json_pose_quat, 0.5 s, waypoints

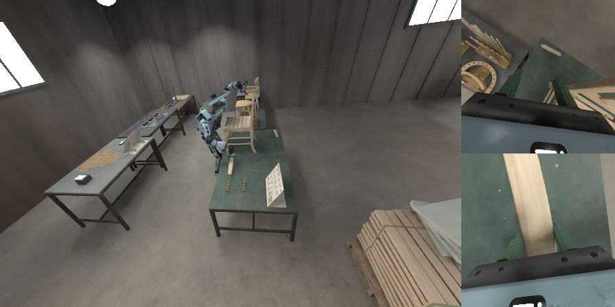R 499 -415 648, 13 -36 -92, -94 -34 0, 56. L 392 491 1312, 44 37 -82, 64 -76 0, 63. Base. Camera 1510 -2033 2104, -44 70 -57, 88 45 -12
{"right": {"position": [0.499, -0.415, 0.648], "rotation": [0.113, 0.802, -0.565, 0.161], "gripper": 0.056}, "left": {"position": [0.392, 0.491, 1.312], "rotation": [0.105, -0.896, -0.326, -0.283], "gripper": 0.063}, "base": [0.000, 0.000, 0.000]}

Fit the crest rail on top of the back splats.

{"right": {"position": [0.470, -0.389, 0.838], "rotation": [0.113, 0.805, -0.561, 0.158], "gripper": 0.047}, "left": {"position": [0.392, 0.491, 1.311]}}
